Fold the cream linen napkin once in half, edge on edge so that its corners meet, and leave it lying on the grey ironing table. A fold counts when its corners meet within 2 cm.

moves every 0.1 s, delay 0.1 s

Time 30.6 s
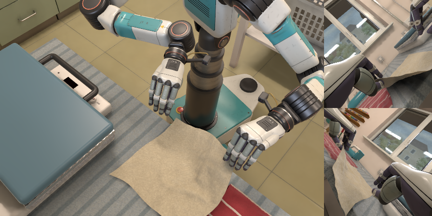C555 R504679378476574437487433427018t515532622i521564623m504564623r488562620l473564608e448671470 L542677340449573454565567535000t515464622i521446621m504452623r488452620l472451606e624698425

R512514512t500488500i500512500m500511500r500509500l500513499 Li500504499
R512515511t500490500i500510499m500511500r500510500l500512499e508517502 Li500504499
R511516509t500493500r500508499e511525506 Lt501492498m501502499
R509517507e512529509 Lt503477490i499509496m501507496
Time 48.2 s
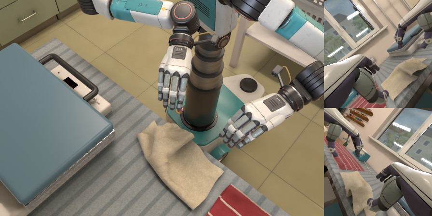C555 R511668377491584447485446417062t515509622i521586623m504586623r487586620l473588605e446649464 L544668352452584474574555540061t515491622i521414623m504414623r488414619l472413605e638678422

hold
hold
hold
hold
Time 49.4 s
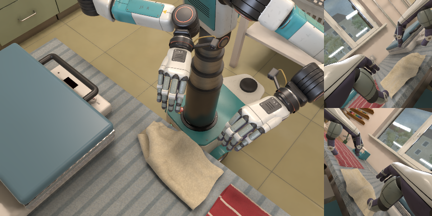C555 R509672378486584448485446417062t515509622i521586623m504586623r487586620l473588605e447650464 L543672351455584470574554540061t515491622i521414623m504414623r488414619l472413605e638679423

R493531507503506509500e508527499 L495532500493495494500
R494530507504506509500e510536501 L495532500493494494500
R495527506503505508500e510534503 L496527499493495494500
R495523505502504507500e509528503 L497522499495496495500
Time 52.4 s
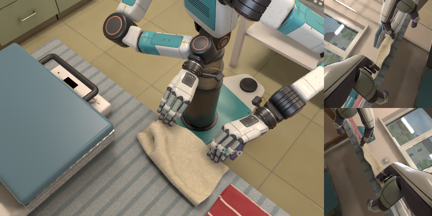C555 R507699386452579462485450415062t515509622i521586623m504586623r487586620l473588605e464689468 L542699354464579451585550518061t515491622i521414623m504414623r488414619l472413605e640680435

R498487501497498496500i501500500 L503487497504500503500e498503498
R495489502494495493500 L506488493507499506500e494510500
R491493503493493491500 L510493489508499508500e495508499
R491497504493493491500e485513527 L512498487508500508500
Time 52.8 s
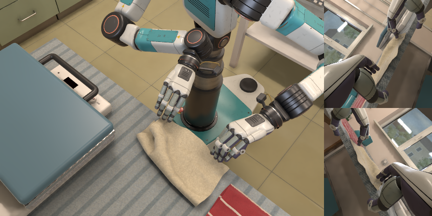C555 R505694387462580454485446417062t515509622i521586623m504586623r487586620l473588605e460691474 L544694352458580458580555523061t515491622i521414623m504414623r488414619l472413605e639682434

R494499503495496494500e493512520 L508499490505501506500
R498500501e498505507 L503499496
hold
hold
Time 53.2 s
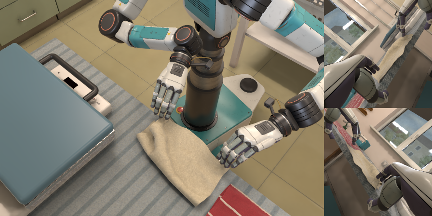C555 R504694387468580449485443419062t515509622i521586623m504586623r487586620l473588605e459694479 L546694349453580462578558525061t515491622i521414623m504414623r488414619l472413605e638683433

R496504500500499499500 L500504494501500500500
R492508500499498497500 L500508487
R493510499 L499510489501501500500
R496509499 L498509496
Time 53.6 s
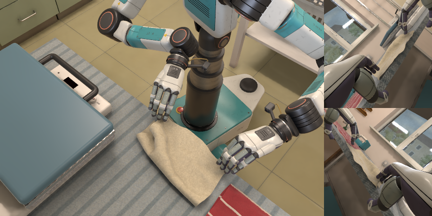C555 R502697387471580448485443419062t515509622i521586623m504586623r487586620l473588605e457695482 L546697345453580463578557526061t515491622i521414623m504414623r488414619l472413605e637684430

R499508499 L499508499
R500507500 L500507500
R500506500 L500505500
R500504500 L500503500
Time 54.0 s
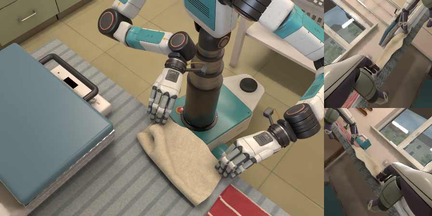C555 R501700386471580448485442420062t515509622i521586623m504586623r487586620l473588605e457696483 L546700345453580463578557525061t515491622i521414623m504414623r488414619l472413605e636686431

hold
L500500501
hold
Ri499500500
Rt500502500i499499500m500498500r500499500l500499500 Lt500499500i500502500m500502500r500502500l500501500
R500500500499500500500t500505500i500496500m500495500r500496500l500496501 L500500501499500501500t500495500i500505500m500505500r500505500l500504501
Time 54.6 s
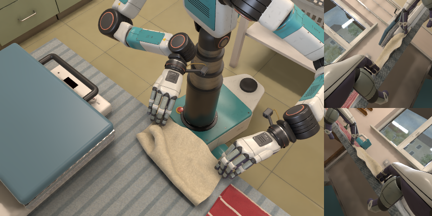C555 R501700386471580448485442420062t515509622i521586623m504586623r487586620l473588605e457697484 L545700345453580463578557525061t515491622i521414623m504414623r488414619l472413605e636686431

R501500500498500500500t500505500l500497501 L500500501499500503500
R501499500497500501500i500496500m500495500r500496500l499500500 L500500501499500503500i500506500m500505500r500505500l500501500
R501499499497500501500t500502500i500495500m500495500r500495500l500499500 L500499501499500503500i500506500m500505500r500505500
R501499499497500500500i500495500m500494500r500495500l500498501 L499499502499500503500t500499500i500506500m500505500r500505500
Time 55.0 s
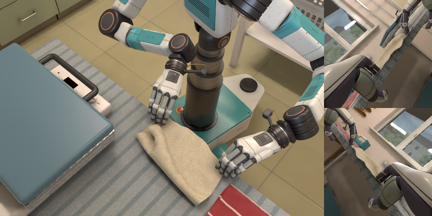C555 R501700386470578445486439422052t515514622i521582623m504579623r487581620l472585605e458698485 L545700345449577462575561524051t515486622i521419623m504421623r488420619l472415605e634689433

R502499500497500500500t500502500i500495500m500494500r500495500l500499500 L500499502499500503500t500498500i500506500m500505500r500505500l500498500
R502499500496500501500t500502500i500495500m500494500r500495500 L500499501499500503500t500497500m500505500r500505500l500497500
R501499499496500501500t500503500i500495500m500494500r500494500l500498501 L499499501499500503500t500497500i500505500m500504500r500505500l500499500
R500499499497500501500t500503500i500495500m500494500r500494500l500496501 L498499501499500503500t500497500i500505500m500504500r500505500l500503501
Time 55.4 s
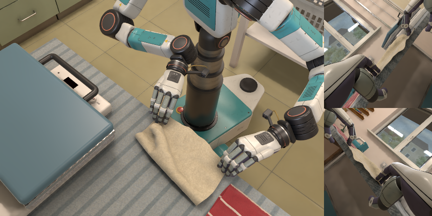C555 R502700386470575441487435425045t515516622i521577623m504574623r487576620l472584606e458698485 L545700346446575461572565524044t515484622i521423623m504426623r488426620l472413605e633692435

R500499500497500500500t500503500i500495500m500494500r500494500l500495501 L498499501499500503500t500497500i500505500m500505500r500505500
R501499500497500500500t500503500i500495500m500493500r500494500l500495501 L499499501499500503500t500497500i500505500r500505500l500504501
R501498499497500501500t500504500i500494500m500493499r500494500l500496501e499499500 L500498502499500503500t500496500i501505500m500504500r500505500l500505501
R502498499497500501500t500505500i500494500m500492499r500494500e499498499 L500498502499500503500t500495500i501505500m500505500r500505500
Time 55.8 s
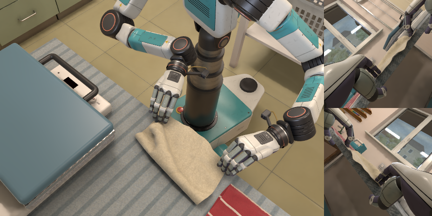C555 R502699385469571437487431429035t515520622i521571623m504567624r487567620l472578607e458699486 L544699346442571459569569523035t515480622i521429623m504432623r488432619l472418606e630695437

R503498499497499500500t500505500i500494500m500492499r500494500l500495501 L501498501499500503500t500495500i500505500r500505500
R502498500497499500500t499505500i500494500r500494500l500495500 L501498501499500503500t500495500i500505500m500505500r500505500
R501498500497500500500t499506500i500494500m500494500r500494500l500495500 L500498501499500503500t500495500i500505500m500505500r500505500l501504501
R501498499497500501500t500506500i500494499m500494500r500494500l500495500 L499498501499500503500t500495500i500506499m500505500r500505500l501507501
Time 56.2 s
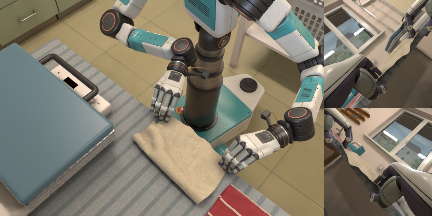C555 R503698385469568434488428432022t515525622i521564623m504561623r487560620l472572608e458699486 L544698347439568458566572521023t515474622i521435623m504437623r488439620l472421607e627698439

R501498499497500501500t500506500i500495499m500494500r500494500l500494500 L500497501499500503500t500495500i500506499m500505500r500505500l500510501
R501498499t500506499i500495499m500493499r500494500l501493500 L500497501t500495500m500505500r500505500l500504500
R501497499499500500500t500506499m500493499r500494500l501494500 L500497501t499495500m500505500r500505500l500505500
R501497499t500506500i500499500m500492499r500494500l500496500 L500497502t499495500m500505500r500505500l500505500
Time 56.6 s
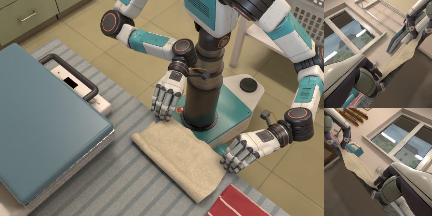C555 R503697384468566432488426434011t515532622i521558622m504556624r487554620l472566608e459700486 L544697347437565458564574521012t516469622i521440622m504443623r488444620l472429608e626700440

R501498500i500497499m500493499r500495500l500496500 L500497502t500495500i500501500m500505500r500505500l500506500e504496500
R500498500t500504500i500496499m500494499l500496500 Lt500495500m500505500r500505500l500505500
Rt500505500l500496500 L500498500t500495500i500501500m500505500r500505500l500505500
Rt500506500l500496500 Lt500495500i500504499m500505500l500505500
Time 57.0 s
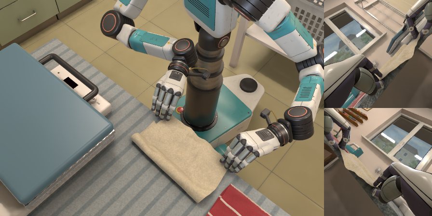C555 R503696384468566432488426434000t515538622i521554621m504550624r487548620l472560608e459699486 L544696348437566458564574521002t515463622i521441622m504449623r488451620l472436608e627698440

Rt500505500i500497499l500496500 Lt500495500i500505499l500504500
R500500500t500506500i500496499l500495499 L500500500t500494500l500505500
Rt500507499l500495499 Lt500494499i500504499l500504500
Rl500496499 Lt500493499i500504499l500505499
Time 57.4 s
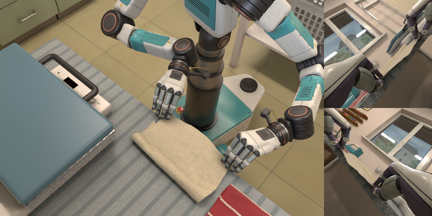C555 R503696384468566431489426434000t515541623i521553621m504549624r487548620l472554607e459699486 L544696348437566458564574521000t515460623i521445621m504450624r488453620l472442608e627698440

Ri500496499l500499500 Lt500492499i500505499l501505499
Rt500505498i500499500 Lt500497499
R500497500t501511495i499496498m501496498l500497499 L500498500t500495498i500501500l500501500
R500493500 L499494500t502482492i499508497m501507497l500503499
R499487499501500500500t501512495i499495498m501495498 L498487499500500499500t503471485i498513495m501509495l500504499
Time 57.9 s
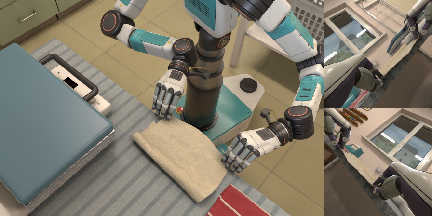C555 R503696384468566432489426434000t515541623i521553621m504549624r487548620l472553607e459699486 L544696348437566458564574521000t515460624i522446621m504450624r488453620l473446607e627698440

R497481497503500499500t501513495i500494498e497490489 L497481497501500497500t504471485m501509495
R495476493505500499500t502514494i500493498e495485484 L495476494502500496500t503474487i499513495
R493472490506500499500t502515494m500494497e495481482 L492472491502500495500t503476488i500512495m502507496
R493471491505500499500t502516493i499492497e496481483 L491472491501500495500t503477489i501511496
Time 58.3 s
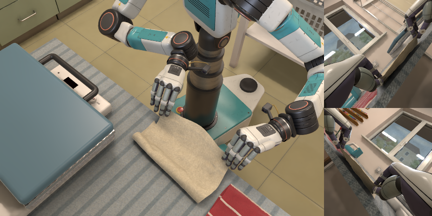C555 R502688382469569434488429431000t515542623i521553621m504549624r487548620l472550606e457695481 L542688346440569459567571522000t514458623i520446621m503452623r488453620l472450606e632691434

R493474493503500499500t502517493i499492497e497484486 L492474493501500496500t503478490m502506497
R496481495502500500500t502518492i499491497m501494497 L495481496t502479491i500510497
R498491498t502519492 L498491498t502480491
Rt502518492
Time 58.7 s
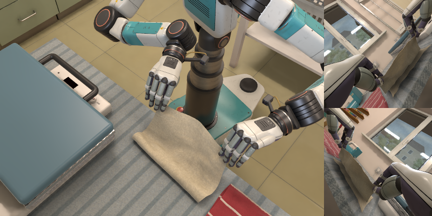C555 R499677379470573439487433427000t515542623i521553621m503549624r487548620l472550606e456688475 L539677343444573460571567523000t516458623i522446621m505451624r488453620l472450606e637680422

R501499501 L501499501
Lt501481491
R499500500 L499500500
hold
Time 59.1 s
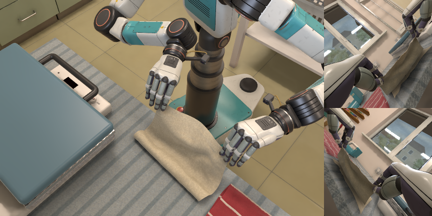C555 R500677379470573439487433427000t515542623i521553621m504549624r487548620l472550606e456688475 L539677343444573460571567523000t516458623i522446621m505451624r488453620l472450606e638680423

R498500500 L500500499
hold
Li498509497
hold
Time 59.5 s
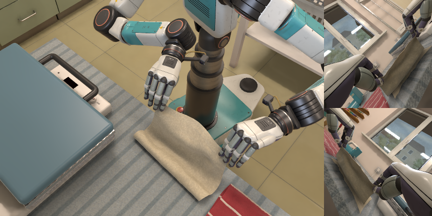C555 R499677379470573439487433427000t515542623i521553621m504549624r487548620l472550606e456688475 L539677342444573460571567523000t516458623i522446621m505451624r488453620l472450606e637680422

hold
hold
hold
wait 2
R499488496501500500500e492481491 L495488494500500499500
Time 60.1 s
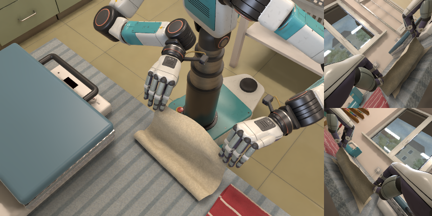C555 R499677379470573439487433427000t515542623i521553621m504549624r487548620l472550606e456688475 L539677342444573460571567523000t515458623i521446621m505451624r488453620l472450606e637680422

R496477491502500499500e485461483 L489477487501500498500
R493471486503499498500e482452483 L485471480503500497500
R491469484504497496500e483450487 L483469476504500497500
R490469481505497495500e485449490 L484469475505501497500
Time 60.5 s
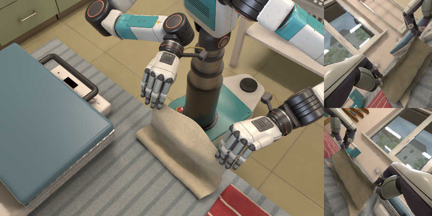C555 R496667374472576441487436424000t515543623i521553621m504549624r487548620l472550606e448669469 L534667336446576463573564525000t515458623i521446621m505451624r488453620l472450606e635670406

R488473478505497495500e488450492 L485473476506501496500
R488480477505497495500e491458495 L488480477506500496500
R487489478504497495500e495469498 L488489478505500497500
R486502479503497495500e496480501 L486502479505500498500
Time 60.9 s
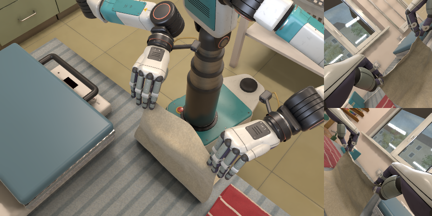C555 R492658366479581446485442420000t515543623i521553621m504549624r487548620l472550606e445653466 L528658327450581470576558529000t515458623i521446621m505451624r488453620l472450606e631661394

R485513480503497495500e496486502 L486513480505500498500
R484521482503497495500e496492503 L486520481505500498500
R486522485502498496500e498503503 L486522484505500499500
R489519489501499497500e501508500 L489520488503500499500
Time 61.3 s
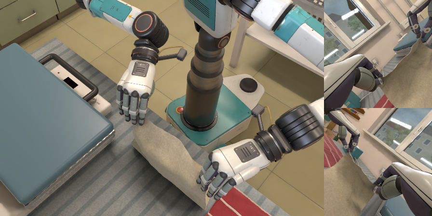C555 R486663357488585449485448416000t515543623i521553621m504549624r487548620l472550606e444646467 L522663318453585477578552533000t515458623i521446621m505451624r488453620l472450606e625655385

R493516493502499499500 L494517493
R499512500 L499512500500499499500
R505509508500500500500 L504508508
R510508518498500500500 L511507517500500501500
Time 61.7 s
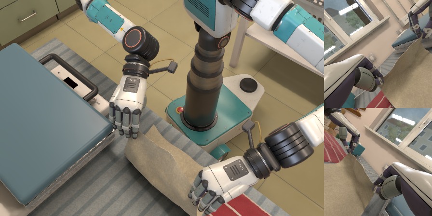C555 R483671354491587451485450414000t515543623i521553621m504549624r487548620l472550606e444649467 L519671314454587480579550535000t515458623i521446621m505451624r488453620l472450606e623653382

R513508525 L515508524499500502500
R514510527 L516511527
R513513527e494510510 L515513526e513521524
R510514522499500500500e495510509 L511513520500501501500
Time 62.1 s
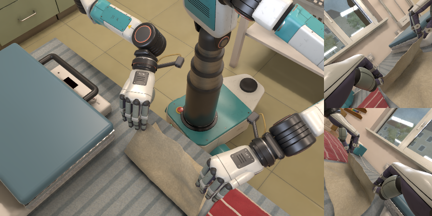C555 R489675365491586449485449416000t515543623i521553621m504549624r487548620l472550606e441656472 L525676325453586478578552535000t515458623i521446621m505451624r488453620l472450606e630662394

R506512515498500501500 L507511515
R503507508 L503506508500500501500
R501501503500500500500 L501502502
hold
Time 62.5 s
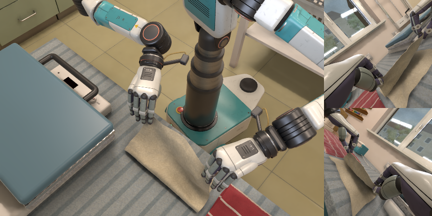C555 R491680370490585448485447417000t515543623i521553621m504549624r487548620l472550606e440659474 L528679330452585478577553535000t515458623i521446621m505451624r488453620l472450606e632665398

hold
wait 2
R501499500
R502499500 L501499501
hold
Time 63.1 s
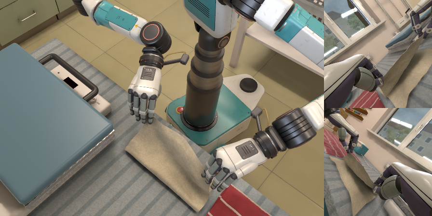C555 R491679370491585448485447416000t515543623i521553621m504549624r487548620l472550606e440659474 L528680330452585478577553535000t515458623i521446621m505451624r488453620l472450606e632666398

hold
hold
hold
R503506503499500500500 L504505503500500501500
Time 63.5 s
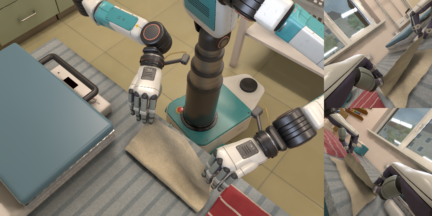C555 R491679370491585448485447416000t515543623i521553621m504549624r487548620l472550606e440659474 L528680330452585478577553535000t515458623i521446621m505451624r488453620l472450606e632666398

R507512506498500500500 L508512506499500502500
R508517507 L510516507
R508519507 L511518508
R504519505e503511503 L508519506
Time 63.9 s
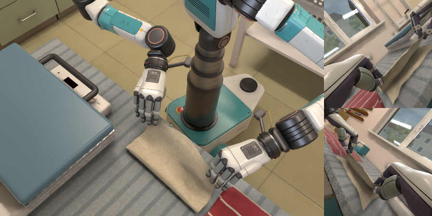C555 R495686373491584446485446417000t515543623i521553621m504549624r487548620l472550606e441665475 L533686333450584477576555534000t515458623i521446621m505451624r488453620l472450606e635671405

R501517503e502508503 L504516504
R500512501e501506502 L503512503
R500509501 L502509503
hold
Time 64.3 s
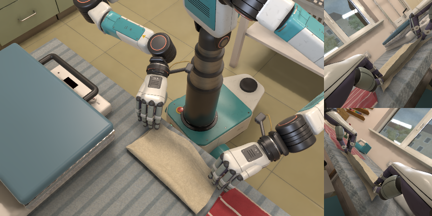C555 R495692373491584447485446417000t515543623i521553621m504549624r487548620l472550606e442668476 L534692334450584478576555534000t515458623i521446621m505451624r488453620l472450606e635673407

L501500501
R501499500 L502500500
hold
hold
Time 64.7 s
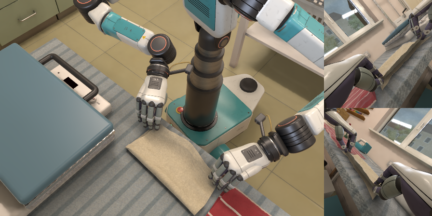C555 R495693373491584447485446417000t515543623i521553621m504549624r487548620l472550606e442668476 L534693335450584478576555534000t515458623i521446621m505451624r488453620l472450606e635673408

R500499499t502517492i500492497l501499500 L499498500t502482492m500506497l501501500
R500498498t501509495i500498499m500501499r500506501l500503501 L498497499t501490495i500503499m499500499r499494501l499495501
R499497497t500494498i500508501m500510500r499514501l499513502 L497497499t500505498i500493501m499489500r499485501l498486502
R499497497t500483500i501516503m500518500r499523501l499519502 L497498499t500516499i500490501m500483500r499477501l500483502
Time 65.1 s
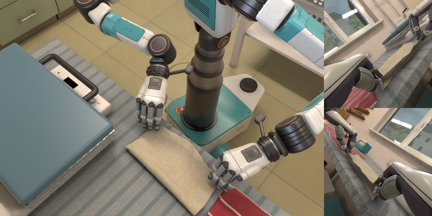C555 R495692373491584447485446417000t515542622i522553621m504550623r487551620l472551606e442668476 L533692334450584478576555534000t515458623i521445621m504450624r487450620l472448606e635673407

R501497498t500481500i500515502m501519500r500514499l500518501 L498498500t500519500i500484502m500483500r500485500l500485501
R502497500t500486501i500511501r501507499l501511500 L500497502t500515501i500489501m500489499r501493499l500490500
R504497502t500495500i499504500m500506499r501503498l501506500 L502497504t500506500m500494499r501497499l501493500
R506497504 L503497506
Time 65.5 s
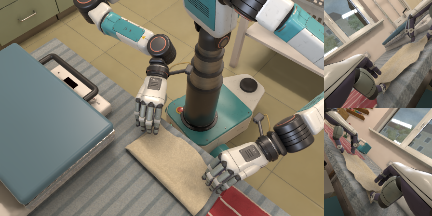C555 R495691372490584447485446417030t515525622i521570623m504570623r487568620l472571608e443668475 L533691335450584478576555534029t515475622i521430623m504431623r487432620l472430608e635673407

R507499506 L504498507l501498500
R509499508r500501500 L507498509
R510498509 L510498510
R510497509e501499498 L509498510e505500512
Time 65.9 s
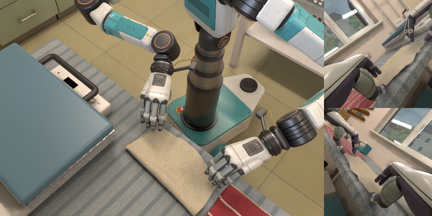C555 R499690375491584447485446417031t515525622i521570623m504570623r487570619l472573608e443669475 L536690338450584477576555534030t515475622i521430623m504430623r488430620l472428608e636674412

R505498506 L505499507
R501499503
hold
hold
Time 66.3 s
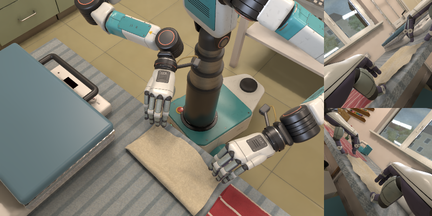C555 R501690377491584447485446417031t515525622i521570623m504570623r487570619l472573608e443668474 L537690340450584478576555534030t515475622i521430623m504430623r488430620l472428608e637673414

R503497502t500499500i500501500m500501500r500502500l500501500 L503499501501500497500t500501500i500499500m500498500r500498500l500499500
R505493504t500495500i500505500m500505500r500505500l500505499 L505500502502500495500t500505500i500495500m500495500r500495499l500495499e500497498
R509487507t500492500i500508500m500508500r500508500l500508499 L505500503503500494500t500508500i500492500m500492500r500491499l500492499e499500498
R511484510t500489500i500510500m500510500r500510500l500510498 L504500502503500494500t500511500i500490500m500490500r500489500l500491498e499498496
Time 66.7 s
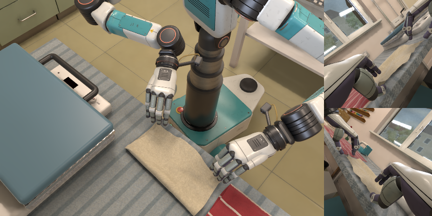C555 R503687379491584446485446417039t515521622i521574623m504574623r487575619l472577607e443667473 L539690341456587480580549536039t515479622i521425623m504426623r487425619l472423607e638673413

R512481511t500488500i500511500m500511500r500511500l500510498 L503501501503500494500t500511500i500489500m500489500r500489500l500490498e498498494
R513478510m500508500r500509500l500507498 L503502501503500494500t500509500m500492500r500492500l500492498e498500495
R513478509i500505500m500505500 L503503501502500494500m500495500e497502496
R511478509 L503505501502500495500
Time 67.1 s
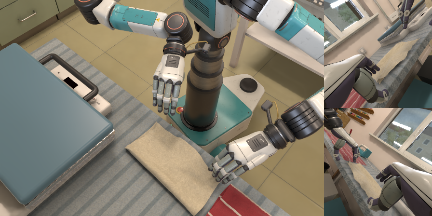C555 R508678383491584446485446417061t515510622i521585623m504585623r487586619l472586605e445663470 L540691341464592484584540538060t515490622i521415623m504415623r487414619l472413605e637673411

R510479508 L503507501
R509480506l500501500e501479491 L503509501
R508482505e499470491 L503509502
R506484504e499470493 L502508502
